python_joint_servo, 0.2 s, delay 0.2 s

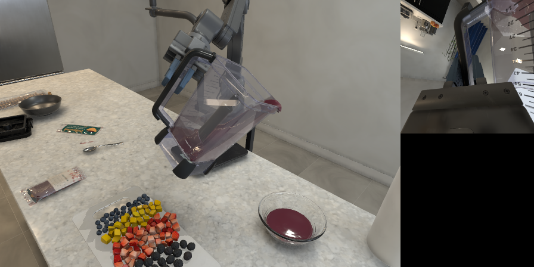R joints -34 6 100 -38 21 5, 486 238 331, 81 29 -52, -57 62 -54, 22. Camera 831 680 526, -60 -63 -50, -73 69 1
arm.servo_j([-0.601, 0.100, 1.740, -0.666, 0.363, 0.079])
arm.gripper.move(0.022)

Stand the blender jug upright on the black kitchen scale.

arm.servo_j([-0.514, -0.011, 1.787, -0.191, 0.399, -0.268])
arm.gripper.move(0.001)
